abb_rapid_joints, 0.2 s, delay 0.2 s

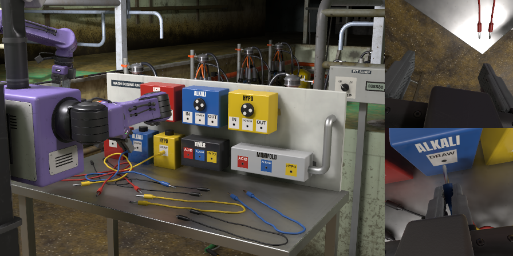R joints 91 7 78 81 -104 -84 110, 612 57 77, 64 0 -77, 0 -100 0, 13. L joints 166 24 24 106 -5 -95 -6, 441 233 282, -6 13 -99, -91 -42 0, 94. Torso joints 673. Base. Camera -996 -1213 610, 83 51 -22, 52 -85 0
T_ROB_R: MoveAbsJ [90.8,6.5,77.5,81.1,-104.0,-83.7,109.9], vmax, fine, tool0;
T_ROB_R: g_MoveTo 13.1;
T_ROB_L: MoveAbsJ [166.1,24.0,23.9,105.7,-5.0,-95.0,-5.8], vmax, fine, tool0;
T_ROB_L: g_MoveTo 94.0;
Set_torso [672.7];
Set_base [0.0,0.0,0.0];

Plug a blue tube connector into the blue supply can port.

T_ROB_R: MoveAbsJ [90.7,6.2,77.6,79.8,-104.1,-83.0,108.9], vmax, fine, tool0;
T_ROB_R: g_MoveTo 0.0;
